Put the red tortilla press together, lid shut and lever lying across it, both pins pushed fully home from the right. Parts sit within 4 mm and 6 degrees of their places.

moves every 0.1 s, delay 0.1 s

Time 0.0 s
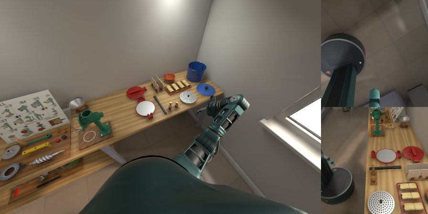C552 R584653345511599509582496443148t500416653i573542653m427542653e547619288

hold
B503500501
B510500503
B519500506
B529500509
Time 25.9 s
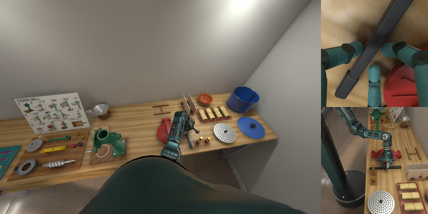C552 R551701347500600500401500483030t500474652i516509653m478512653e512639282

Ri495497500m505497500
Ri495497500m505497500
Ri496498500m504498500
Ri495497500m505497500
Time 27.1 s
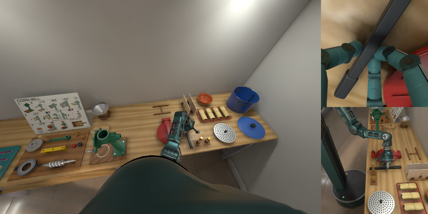C552 R551701347500600500401500483010t500474653i506503653m494504653e512639282

R500498500
R500491500m536479462
R500482500i461478459
R499471501500500500500
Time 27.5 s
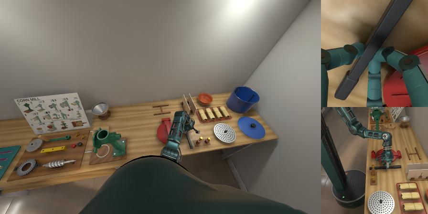C552 R551699346500600500401500483007t500477652i505503653m495503652e512639281

R495464500
R487458500
R478458500
R467463501
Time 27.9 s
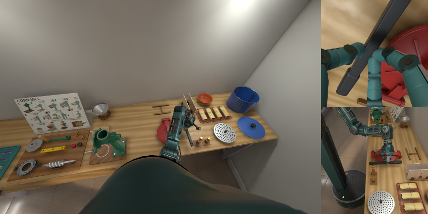C552 R547685347500600500401500483006t500477652i505503653m495503651e511639282

R459471500t500531481m535480463
R452486500t500512493m536479462
R451496501t500485510i499500500m500500501
R468501500t500488509m501499501
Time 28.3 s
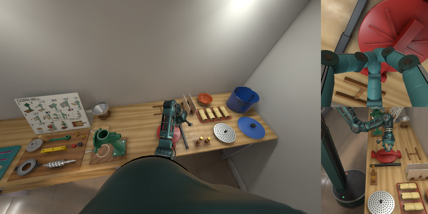C552 R531675347500600500401500483000t500495643i504502652m495503651e505639283

Rt500491508
Rt500500503
Rt500504501
R501500500500500500500t500501500i506504499m494503499
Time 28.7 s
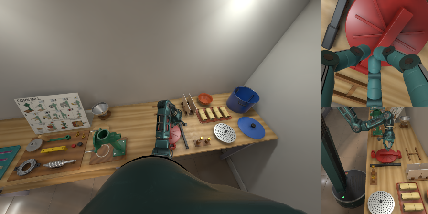C552 R525675347500600499401500483004t500485653i506504654m493504654e502640283

R504502500t500494500i511506499m489506499
R507504500t500487500i515509499m485509499
R510505500t500484500i517510500m484509500
R511505500t500483500i517510500m484509500
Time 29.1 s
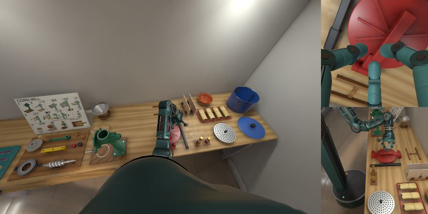C552 R527676347500600499401500483026t500477653i518510653m482510652e503640282

R511505500t500483500i517510500m484509500
R510505500t500482500i516509500m483510500
R510505500t500482500i516509500m483510500
R510505500t500483500i516509500m483510500
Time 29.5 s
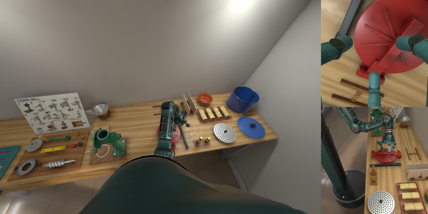C552 R531678347500600499401500483071t500455653i538522653m462522653e504640282

R510505500t500483500i516509500m484509500
R510505500t500483500i516509500m484509500
R511505500t500486499i513507499m488507499
R511505500
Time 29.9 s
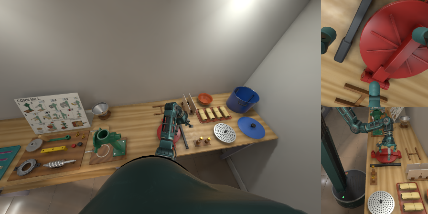C552 R536680347500600499401500483116t500433653i557533653m442533653e506640282

R510505500500501500500m497502500
R510505501
R510506500
R509506500
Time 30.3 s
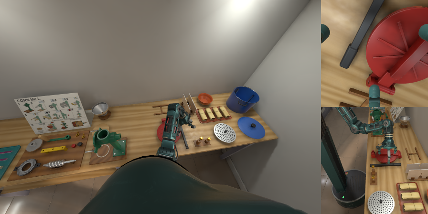C552 R540682347500600499401500484128t500428652i562536652m438536653e508639282

R509506500
R509506500
R508506500
R507507500
